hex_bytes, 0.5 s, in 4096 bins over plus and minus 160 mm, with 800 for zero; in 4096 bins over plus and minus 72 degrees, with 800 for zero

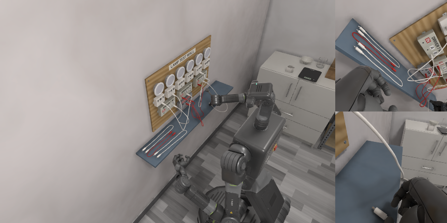R 307 1242 1423, -31 88 36, 76 0 66, 9, tips 18 30 106, 18 64 108, 6 44 74, -10 41 66, -21 40 59. L 49 1139 836, 58 6 81, 78 -32 -53, 9, tips 18 -30 106, 17 -65 108, 6 -43 74, -10 -40 66, -21 -39 60. Base. Camera 2149, -3 68 73, 100 5 0

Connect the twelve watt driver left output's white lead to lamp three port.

7DF82698E8027FC801E878008008008008008008008008008008008008008008008007FB802800800800E69800800800800800800800800800800800800800800800800800800
